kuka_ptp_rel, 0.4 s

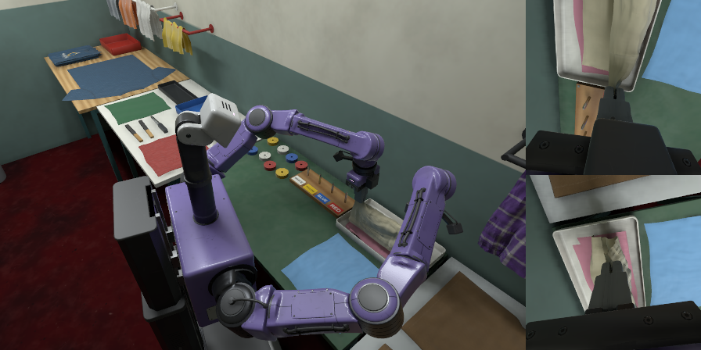R joints 113 35 86 73 -35 -121 -26, 596 -202 151, 10 3 -99, -96 -27 -11, 2. L joints 129 5 65 69 -20 -104 13, 541 -6 151, 10 3 -99, -96 -27 -10, 2. Torso joints 541. Base. Camera -2 -633 887, 25 73 -63, 94 -35 -3

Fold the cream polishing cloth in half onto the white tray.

R: PTP_REL {A1 -0.40, A2 0.88, A3 -1.14, A4 1.74, A5 0.61, A6 0.20, A7 0.26}
R: GRIP(0.9)
L: PTP_REL {A1 -0.64, A2 0.43, A3 -0.47, A4 1.85, A5 -0.08, A6 1.66, A7 0.03}
L: GRIP(1.2)
